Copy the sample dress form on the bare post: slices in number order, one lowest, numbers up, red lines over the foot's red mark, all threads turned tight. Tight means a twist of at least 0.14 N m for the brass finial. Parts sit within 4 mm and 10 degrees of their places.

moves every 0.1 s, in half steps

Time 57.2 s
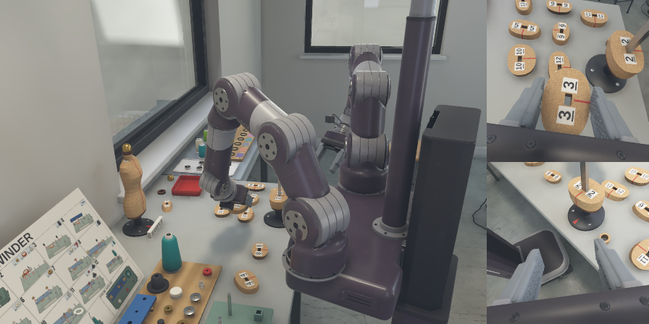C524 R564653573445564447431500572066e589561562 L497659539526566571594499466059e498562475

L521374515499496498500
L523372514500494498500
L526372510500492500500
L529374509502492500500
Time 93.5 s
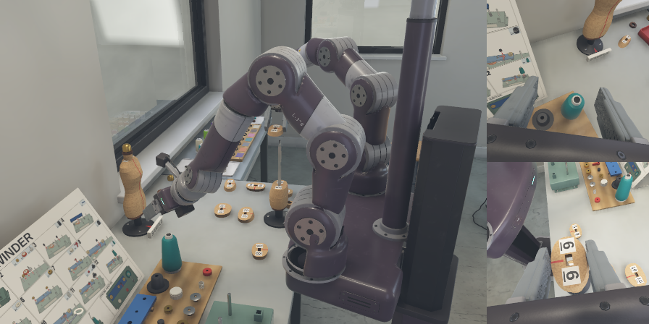C524 R524612556483564426403500523045e565553543 L448636482446564554572503569073e517542437

R520506470
R515510479e507486487
R509516488e502490499
R503522495e498498501
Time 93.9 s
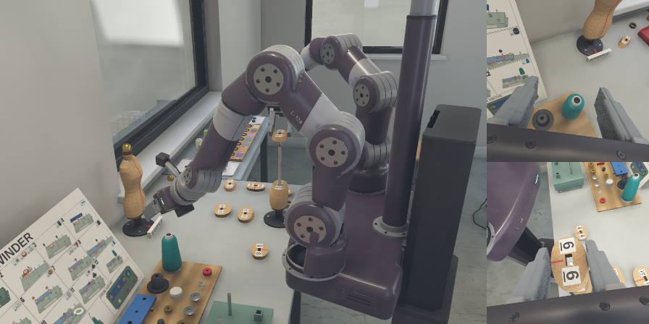C524 R527615552483564425403500522045e567551540 L448636482446564554572503569073e516542437

R502526499e497504505
R502526499e496500509 Le502500500
R502528499
R500532500
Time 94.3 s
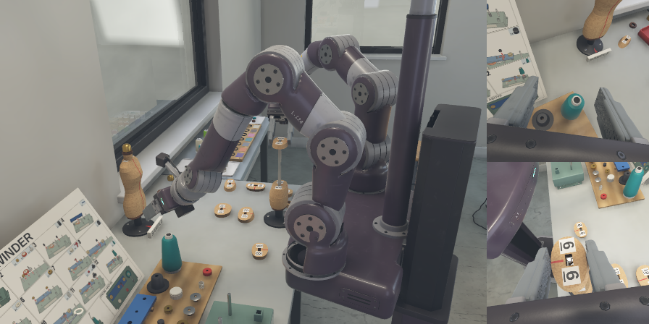C524 R527621552483564425403500522045e566552542 L448636482446564554572503569073e516542437

R500544498
R500558498
R502578499
R502590499
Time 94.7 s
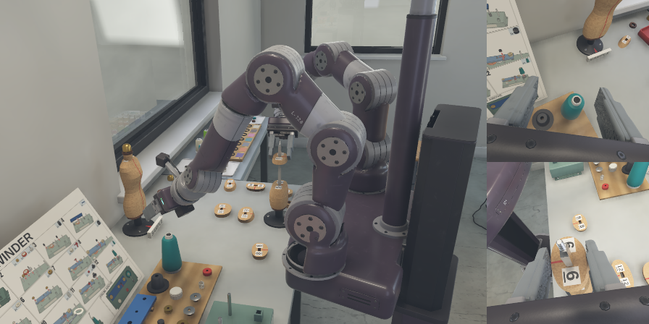C524 R527636552483564425402501522045e563557546 L448636482446564554572503569073e516542437

R502590499
R500582498e486544525
R500560500e489534518
R500540498e493524511
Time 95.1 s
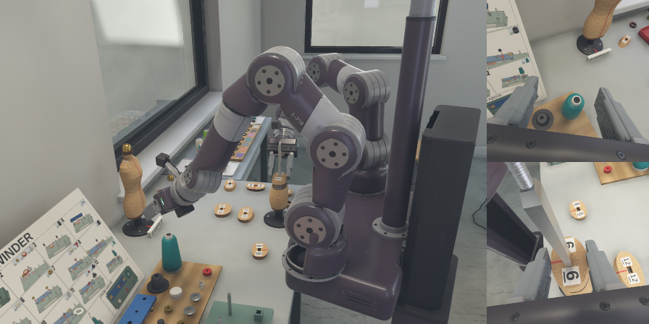C524 R527651552483564425403501522045e560565552 L448636483446564554572503569073e517542437

R502526499e496514507
R502516499e499510506
R500508500e499504504
R500502498e500502502
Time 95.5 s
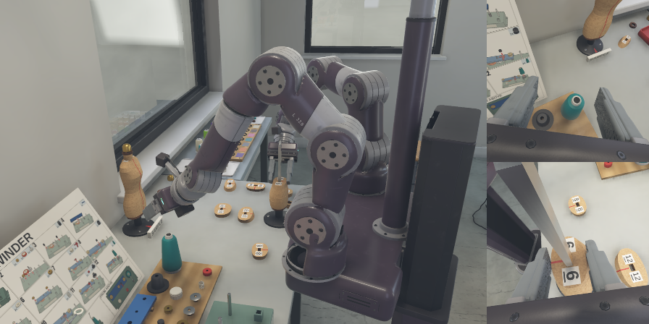C524 R527655552483564425403501522045e560568553 L448636482446564554572503569073e517542437

Re500500500
hold
R502498499500500500515
hold
hold
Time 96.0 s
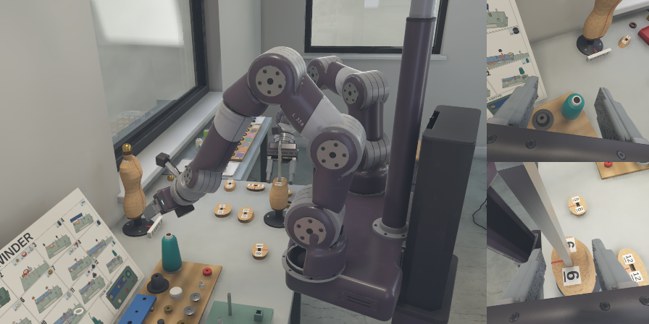C524 R527655552483564425403501522060e560568553 L448636482446564554572503569073e517542437

R500498498
R501496502 L499498496502500500484e491496502
R505480522e499498504 L484498473500498500500e478490499
R512460542e505502503 L465498448500494502500e469492491
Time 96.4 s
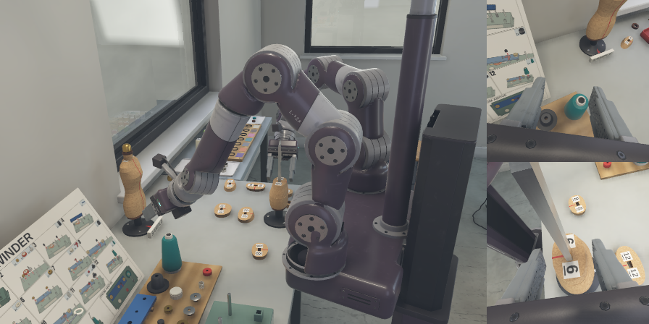C524 R528652555483564425403501522060e560567554 L445635479445564554572503570057e515541436

R531446561500508500500e527488515 L449500422500490502500e483498492
R552440566500518500500 L437500403500488502500
R583450555500534500500 L433496387500486502500
R606464538500548500500 L432494381500486502500
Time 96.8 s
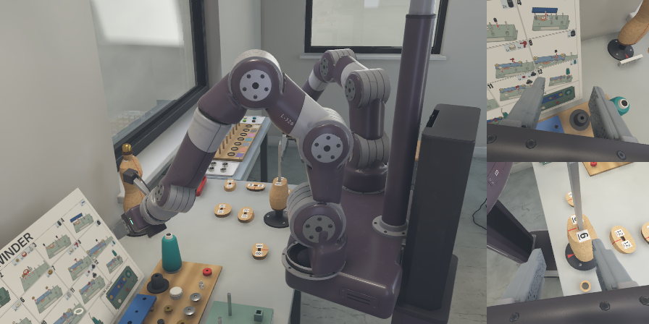C524 R541641568469564430408500540060e569563555 L431635459441563550566503575057e507542431

R613472525500552500500 L433494379499486504500
R607476518498550500500 L433496377501486504500
R587482513499540498500 L435496375501488504500
R564488509500528498500 L437496376499488504500
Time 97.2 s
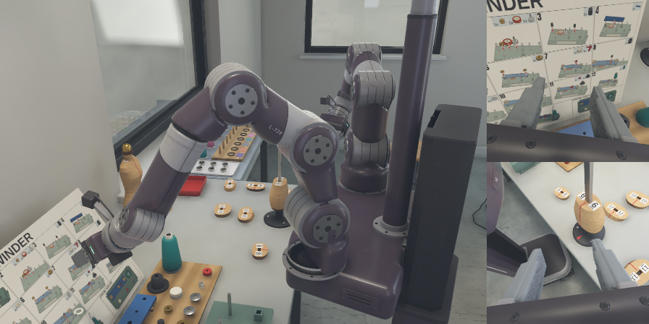C524 R562637572447564444427500568060e585558550 L417635433435561545560503580057e498546420

R534492504500516498500 L440496374499486504500
R513496499 L442494375499486504500
R502500499 L442490375499488504500
L444490373499488504500
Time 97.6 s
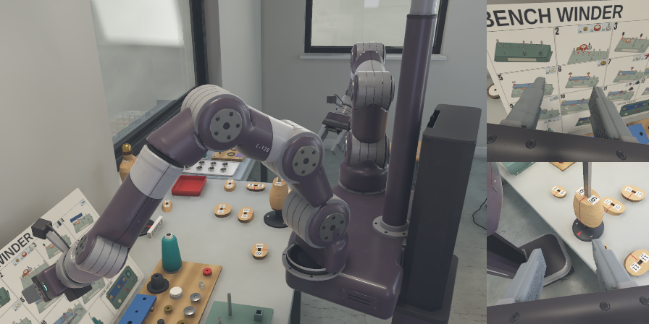C524 R564636572445564446430500572060e587558549 L404634407431560540553504585057e491552408

L451492371499488504500
L456496368499488504500
L468510369499488504500
L481526372499490504500
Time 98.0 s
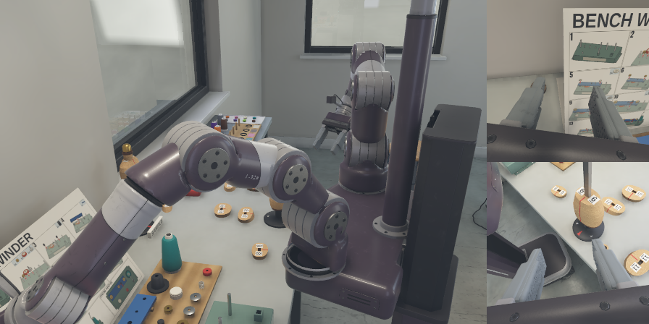C524 R564636572445564446430500572060e587558549 L395635380427559535547505588057e485562395

L501552383500492500500
L522576398499494498500
L542594422499498496500
L555602443499500494500
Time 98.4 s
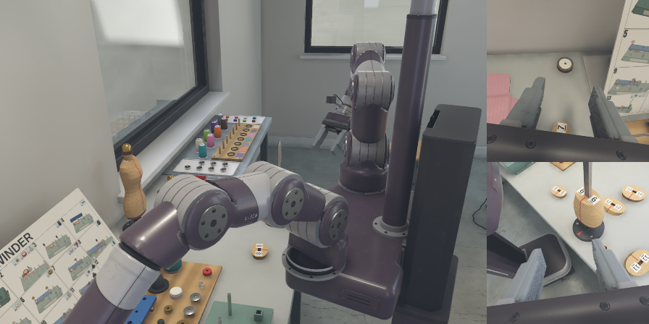C524 R564636572445564446430500572060e587558549 L400653360428561534545503589057e484577381

L562602466499500494500
L562596480501500494500
L553578492501502494500
L542556498
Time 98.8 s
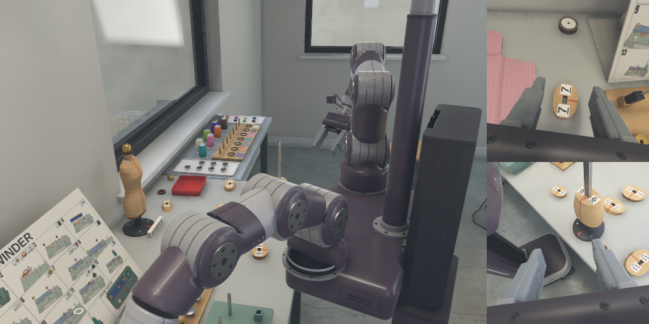C524 R564636572445564446430500572060e587558549 L412672356431563536546500589057e486588374

L523528499
L508508500500500498500
hold
hold
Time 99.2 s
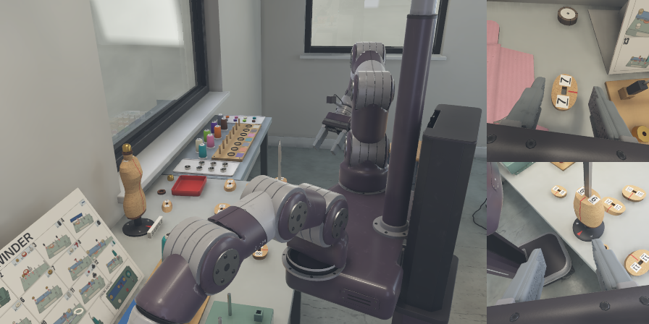C524 R564636572445564446430500572060e587558549 L414674356432564536546500589057e487590373

L501498502
hold
R501500502
R501500504
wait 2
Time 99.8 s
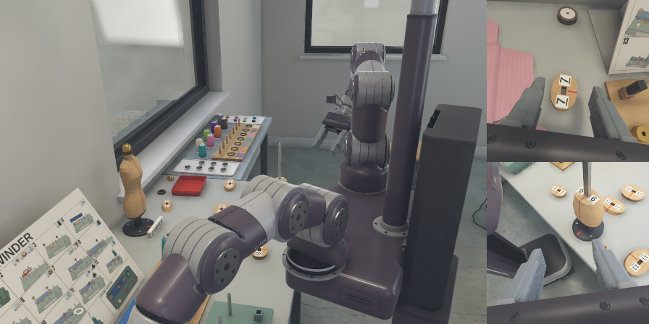C524 R564636572445564446430500572060e587558549 L414674356432564536546500589057e487590373

hold
L488522507
L476546513498500500500
L474552514
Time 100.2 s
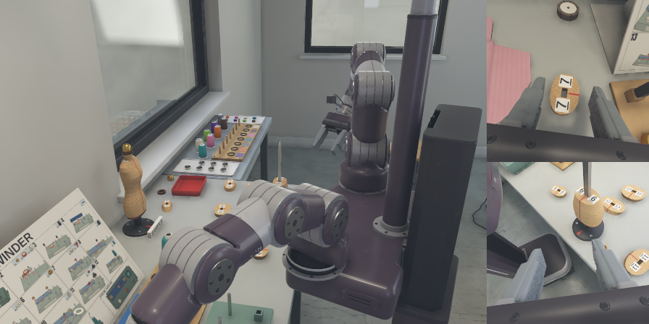C524 R564636572445564446430500572060e587558549 L411680358432564536547500588057e485594373

L476542513
L484530508
L491516504
L497506503
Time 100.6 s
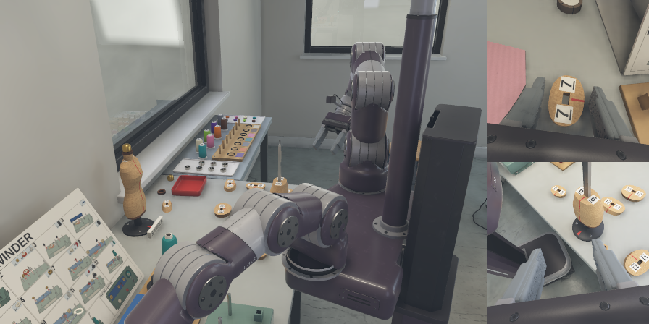C524 R564636572445564446430500572060e587558549 L407686359432564536547500588057e482601374

hold
hold
L500496500500500500460
L502498500500500500460
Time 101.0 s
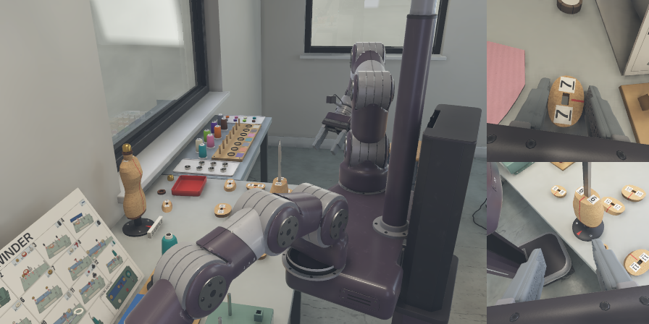C524 R564636572445564446430500572060e587558549 L407686359432564536547500588042e482601374

L502498500500500500460
L502498500500500500490
L500498500500500500490
L500498500500500500490
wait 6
L501498502
hold
hold
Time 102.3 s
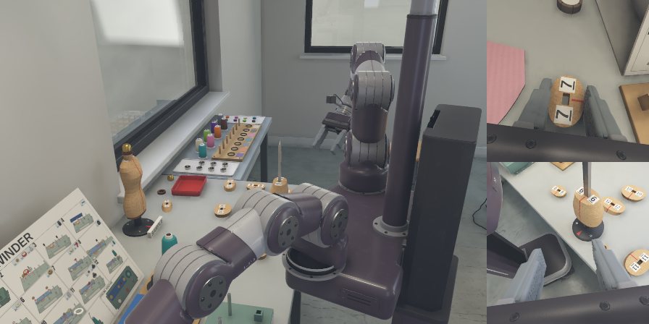C524 R564636572445564446430500572060e587558549 L407687359432564536547500589042e482601374

hold
L500468502
L498436501
L490408506498502501500
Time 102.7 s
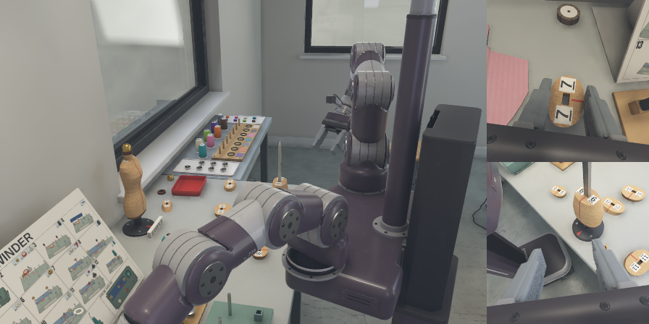C524 R564636572445565446430500572060e587558549 L407678360432564535546500589042e482596375

L478392513496504501500
L468382523495506503500
L461378534495506503500
L464380547495508503500
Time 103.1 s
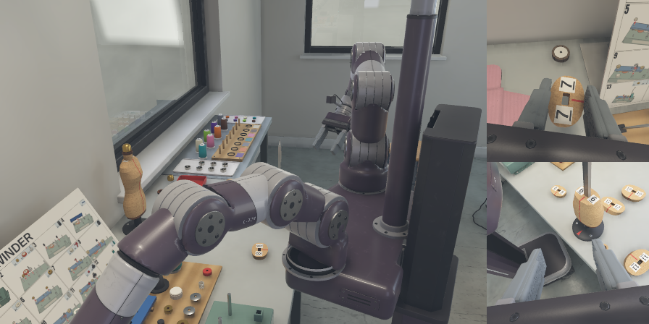C524 R564636572445565446430500572060e587558549 L400654365432565535549505587042e482579381

L473382561493510502500
L489392578496512501500
L504404594498516500500
L519424608499520498500
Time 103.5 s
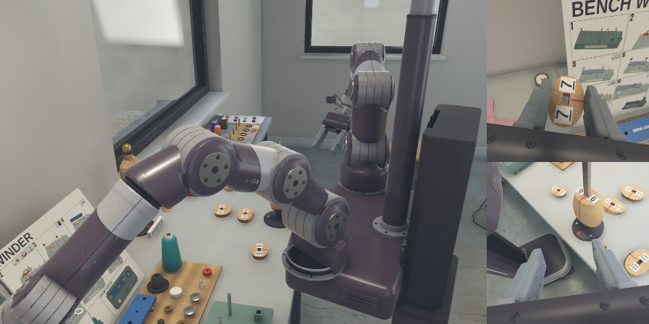C524 R564636572446565446430500572060e587558549 L399632383435565539557508582042e485563393

L536444616499522496500
L551464621501522494500
L561476622502524492500
L568486619502524492500
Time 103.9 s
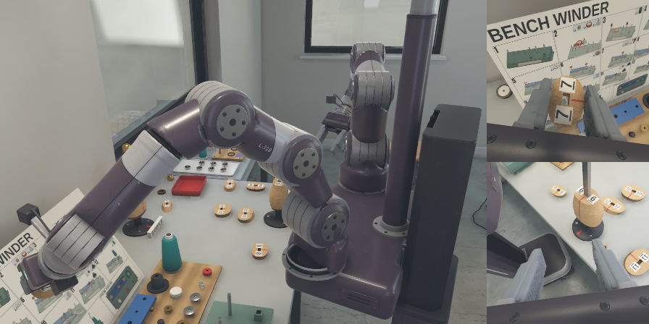C524 R564636572446565446430500572060e587558549 L410625408444568548569506572042e492550405

L572492618504524493500
L575496617504524493500
L577496615501524494500
L580494614501524494500
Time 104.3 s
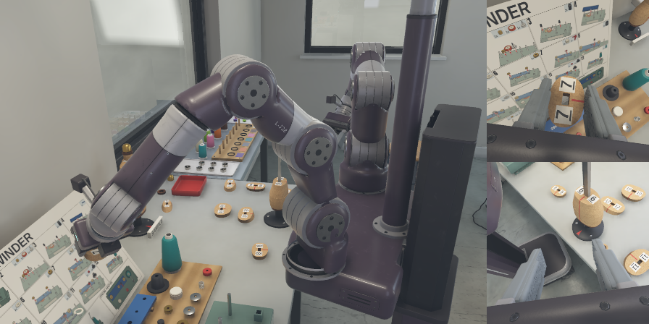C524 R564636572446565446430500572060e587558549 L426624432455569556580503560042e502542416

L580492612501524494500
L578488611501524496500
L578486611501524496500
L578484611500524498500
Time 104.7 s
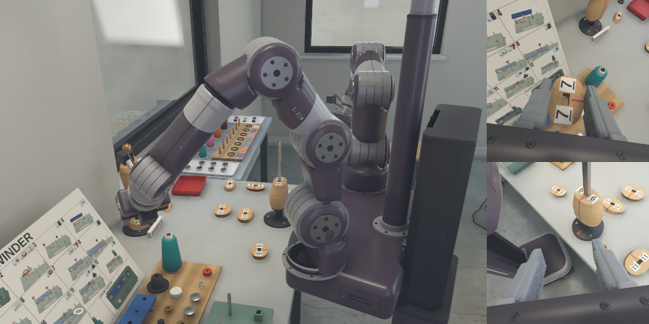C524 R564636573445565446430500572060e587558549 L443622456467571562589501546042e513537426

L578482611502522499500
L579480609502522499500
L579480608502524499500
L584482605504524499500
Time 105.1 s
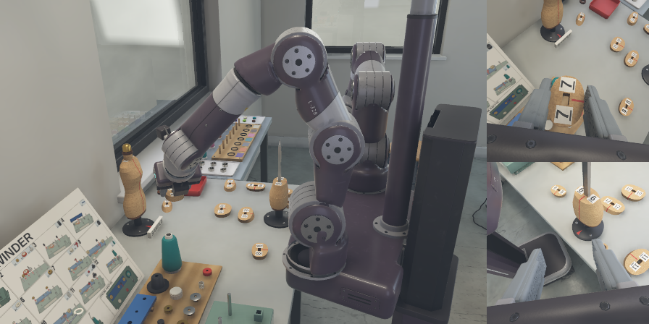C524 R565636573445564446430500572060e587558549 L461618479477571567595501532042e525534431

L588484604504524499500
L592486598505526497500
L596488595505526497500
L599490594505526497500
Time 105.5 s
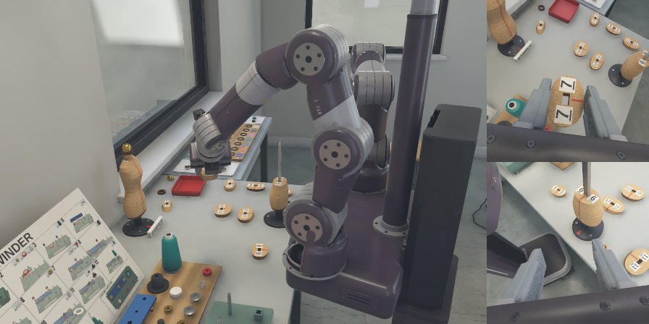C524 R565636573445564446430500572060e587558549 L481616500490570571599500515042e533533431

L602490590505526497500
L602488588504526499500
L605488587506526499500
L605486585506526499500
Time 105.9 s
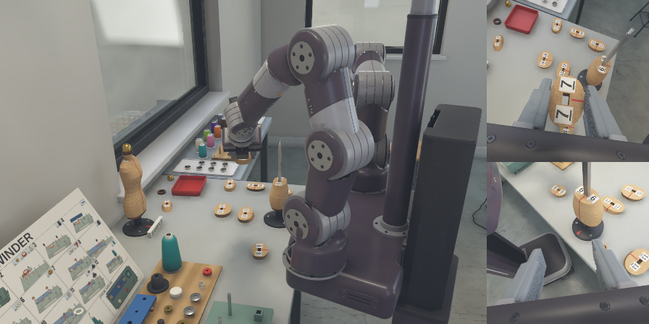C524 R565636573445564446430500572060e587558549 L503614519503568573600500497042e534533431

L604482583506526499500
L601480578506522499500
L592480570507518498500
L578482554507516498500
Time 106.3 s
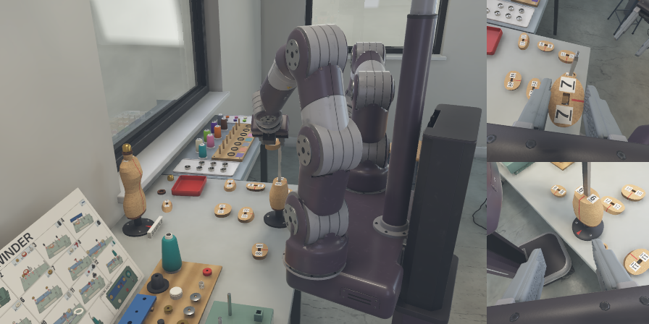C524 R565636573445564446430500572060e587558549 L524610535513566574598500482042e533533436

L559486537506512499500
L533492518
hold
hold
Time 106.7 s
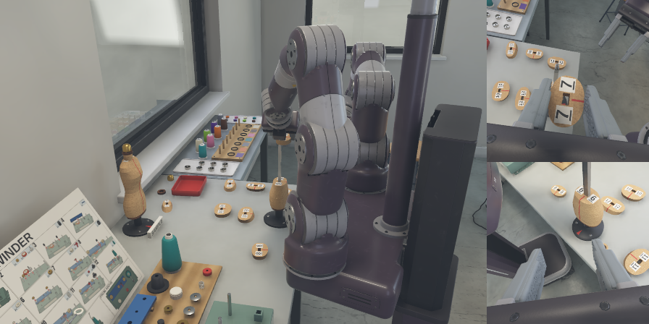C524 R565636573445564446430500572060e587558549 L530609538516564575598501479042e533533439

hold
hold
hold
hold
L497500495
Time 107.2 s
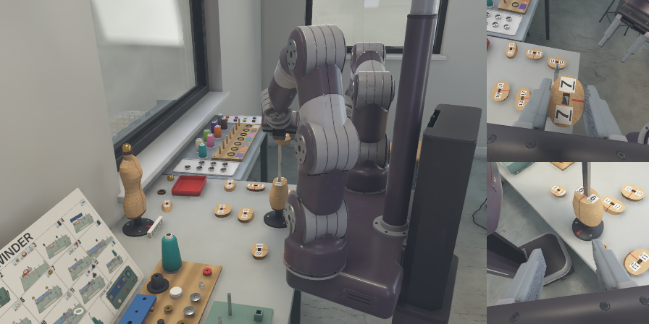C524 R565636573445564446430500572060e587558549 L530609538516564575598501479042e533533439

hold
hold
hold
L498502524
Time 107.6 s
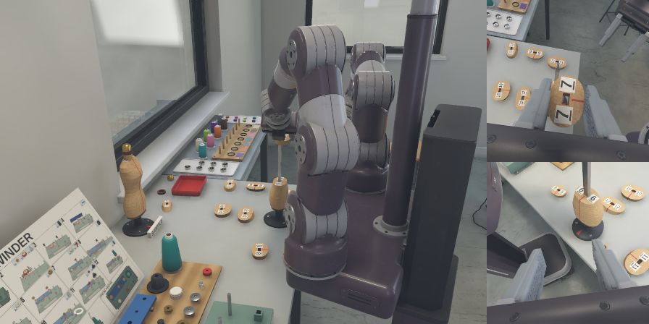C524 R565636573445564446430500572060e587558549 L529609538516564575598501479042e533533439

L498504551500502498500
L495506563
L496504561
L497502549
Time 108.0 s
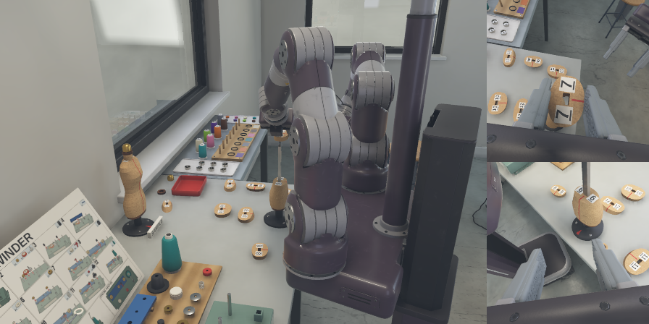C524 R565637573445564446430500572060e587558549 L529611552517565574597500478042e531535450

L498502533
L497508520
L497516512
L499522504500500500500
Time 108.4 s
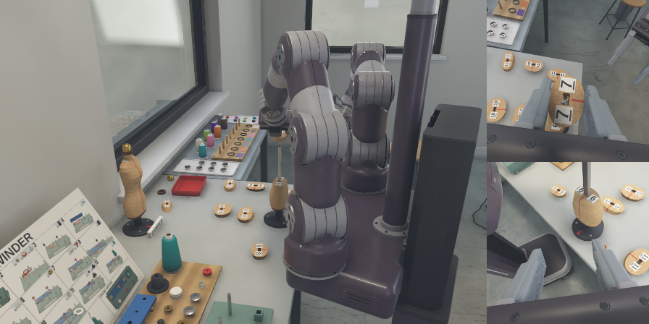C524 R565636573445564446430500572060e587558549 L529614556517564575597500478042e530538456

L500524500
L499526498
L499528496
L501536496
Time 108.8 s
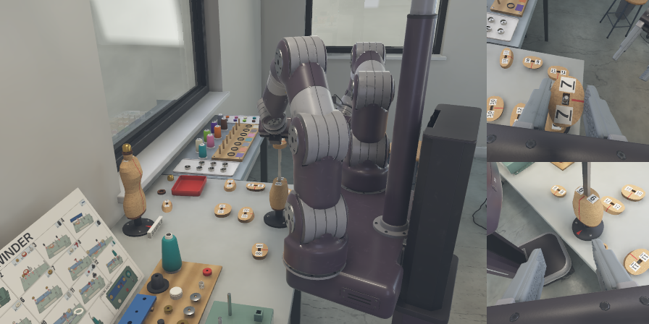C524 R565636573445564446430500572060e587558549 L529620556517564575597500478042e529541459

L500548498
L500568498
L501582496e492544535
L499588496
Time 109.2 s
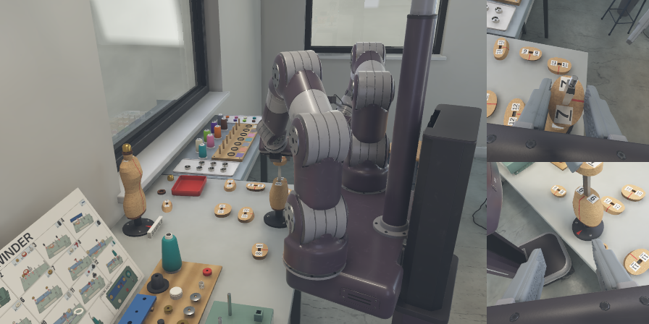C524 R565636573445564446430500572060e587558549 L529636556517564575597500478042e528548464

L499584496
L501566496
L501546496
L500528498
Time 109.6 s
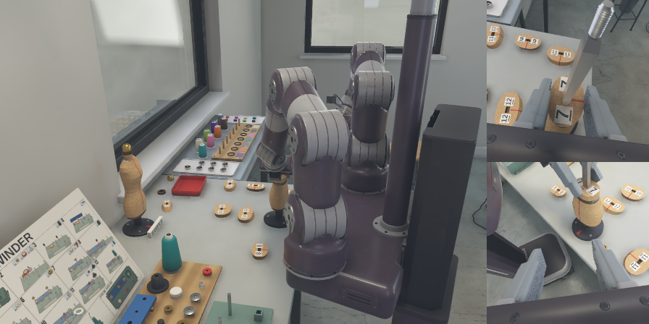C524 R565636573445564446430500572060e587558549 L529649556517564575597500478042e527558469

L499516496
L501508496
hold
hold
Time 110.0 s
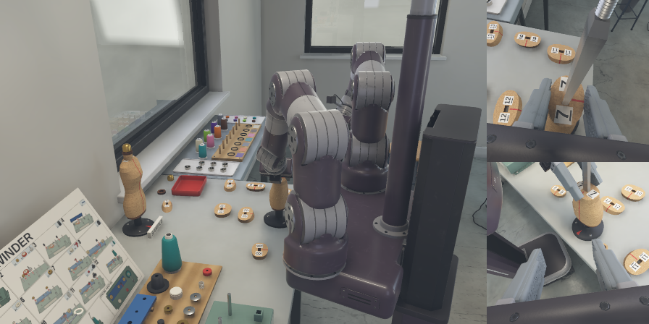C524 R565636573445564446430500572060e587558549 L529651556517564575598500478042e527559470

L499498498500500500515
hold
hold
L500498498
L499496494
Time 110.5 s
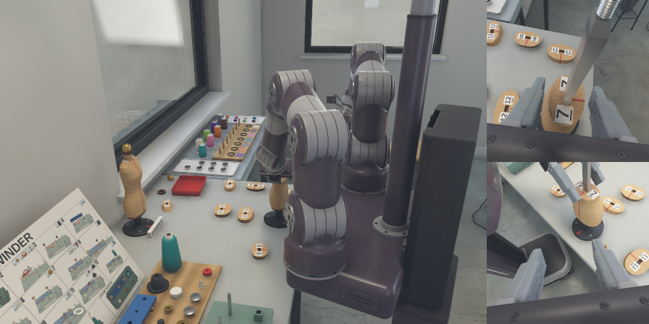C524 R565636573445564446430500572060e587558549 L529651556517564575598500478057e527559470

L495480476
L490464454
L482462428498500500500
L475478408494498501509
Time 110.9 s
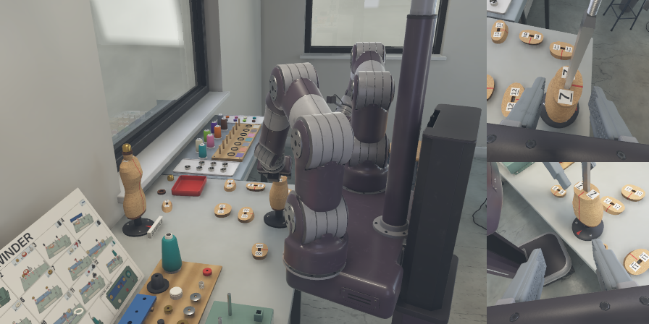C524 R565636573445564446430500572060e587558549 L526645547517565574598500478057e527553462

L468522402487494501500
L464566403483492502500
L461588404481492502500
L461590404479492501500
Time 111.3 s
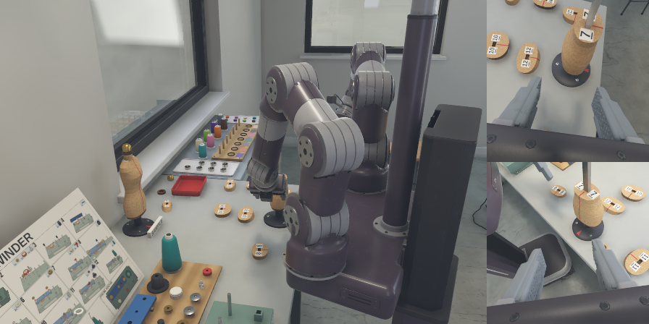C524 R565636573445564446430500572060e587558549 L519655527513572568599499483066e524554456

L463584407481490504500
L468576412483490504500
L475560426485492503500
L483544444487494501500
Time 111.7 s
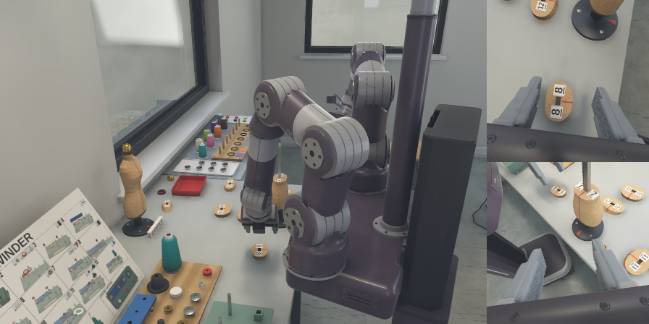C524 R565636573445564446430500572060e587558549 L512671509507580560599499489066e519560455

L491524469
L497508487
hold
L499500498
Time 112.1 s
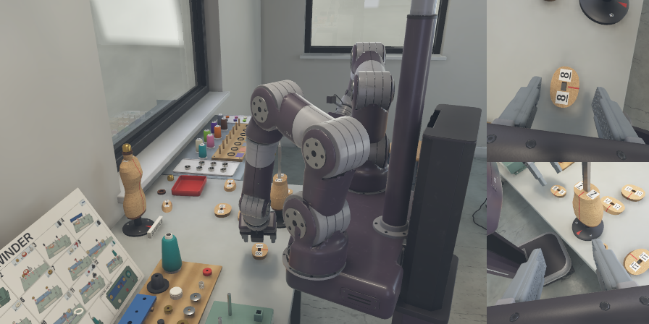C524 R565636573445564446430500572060e587558549 L510674505506582557600499490066e518561455

L500504500500500502500
L500524510500498502500e492516523
L500544518500498502500e483534543
L500550518
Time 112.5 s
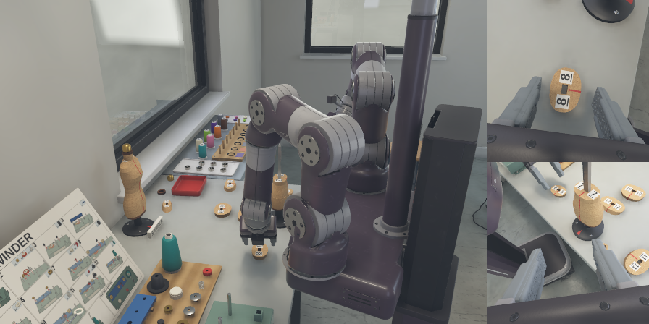C524 R565636573445564446430500572060e587558549 L510680508505582557600500491066e516565459

L500542516
L502530511
L501518504
hold
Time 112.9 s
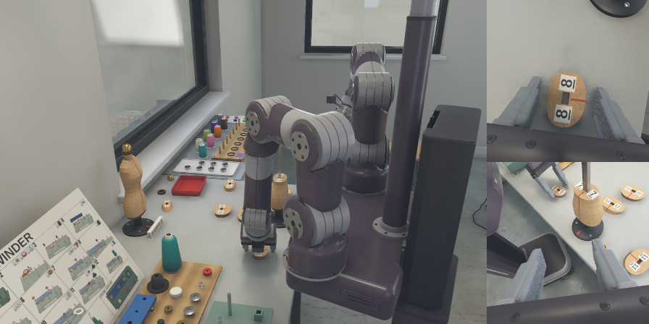C524 R565636573445564446430500572060e587558549 L511687510505582557600500491066e515572464

hold
hold
L500500498500500500460
L500500498500500500460
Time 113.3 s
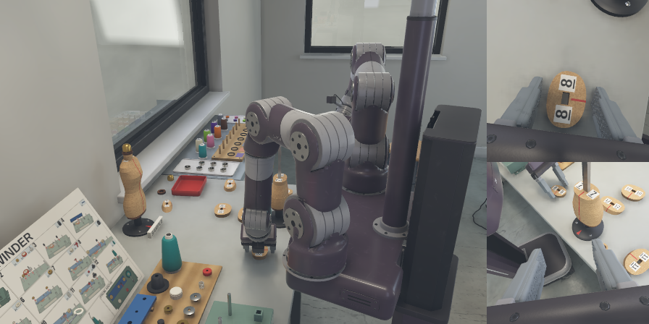C524 R565636573445564446430500572060e587558549 L511687511505582557600500491049e515572464

L498498500500500500460
L498498500500500500490
L500500498500500500490
L500500498500500500490
hold
